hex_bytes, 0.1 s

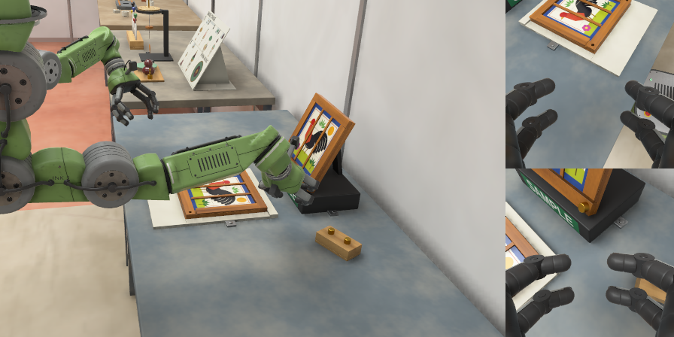R 136 601 1112, 32 71 63, 89 0 -46, 31, tips 18 -24 130, 18 24 131, -18 23 130, -18 -24 130. L -294 565 1461, 51 71 -49, -69 0 -73, 70, tips 18 43 145, 18 -43 145, -18 -43 145, -18 42 146. Base. Camera 1510, 3 44 90, 100 -7 0

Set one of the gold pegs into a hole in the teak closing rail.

80996C8337347F78CDC0680080080080080080080080080080080080080080080080080080072D800800800800800800800800800800800800800800800
